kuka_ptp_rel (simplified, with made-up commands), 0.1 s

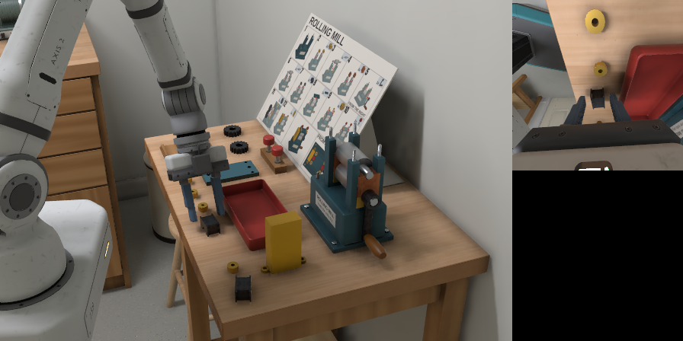R joints -52 32 127 -34 40 -28, 344 234 881, 14 -40 -91, 94 34 0, 45. Torso joints 528. Base. Camera 396 -794 1551, 4 87 -49, 100 -6 -3

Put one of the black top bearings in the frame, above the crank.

; hold
